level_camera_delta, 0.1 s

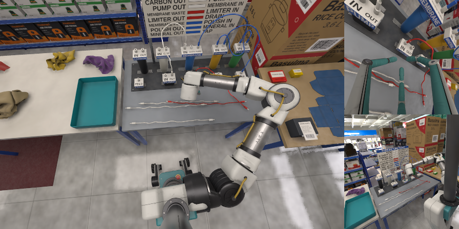R 146 825 528, 23 75 62, 95 -31 2, 32, tips 0 -22 200, 19 11 200, -20 11 200. Base. Camera 1733, 0 93 36, 100 0 0

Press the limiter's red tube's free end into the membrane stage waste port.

R520499471480486496499t500499499i500500500m500500500 B500500500
